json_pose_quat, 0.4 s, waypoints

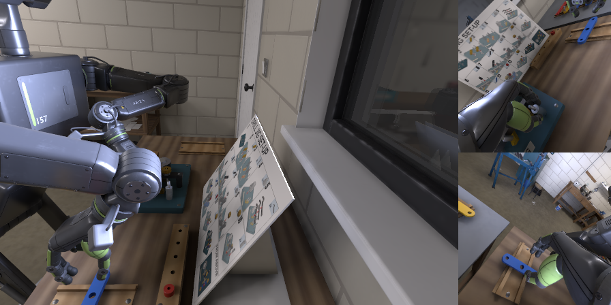R 439 -334 84, -1 0 -100, -97 -26 1, 37, tips 15 21 125, 24 73 125, 7 73 125, -10 40 66, -21 39 59. L 349 -34 57, 2 -1 -100, -97 25 -2, 18, tips 15 -29 124, 24 -61 126, 7 -63 126, -10 -43 56, -22 -42 51. Base. Camera 730 -585 478, -17 89 -43, 98 21 6
{"right": {"position": [0.439, -0.334, 0.084], "rotation": [0.003, 0.793, -0.609, -0.004], "gripper": 0.037, "thumb": [0.015, 0.021, 0.125], "index": [0.024, 0.073, 0.125], "middle": [0.007, 0.073, 0.125], "ring": [-0.010, 0.040, 0.066], "little": [-0.021, 0.039, 0.059]}, "left": {"position": [0.349, -0.034, 0.057], "rotation": [0.003, -0.611, 0.792, -0.009], "gripper": 0.018, "thumb": [0.015, -0.029, 0.124], "index": [0.024, -0.061, 0.126], "middle": [0.007, -0.063, 0.126], "ring": [-0.010, -0.043, 0.056], "little": [-0.022, -0.042, 0.051]}, "base": [0.000, 0.000, 0.000]}

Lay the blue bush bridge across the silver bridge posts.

{"right": {"position": [0.438, -0.332, 0.054], "rotation": [0.000, 0.795, -0.606, -0.001]}, "left": {"position": [0.351, -0.033, 0.092], "rotation": [0.003, -0.611, 0.792, -0.010], "gripper": 0.027, "thumb": [0.015, -0.026, 0.124], "index": [0.024, -0.068, 0.126], "middle": [0.007, -0.068, 0.126], "ring": [-0.010, -0.041, 0.062], "little": [-0.021, -0.039, 0.058]}}
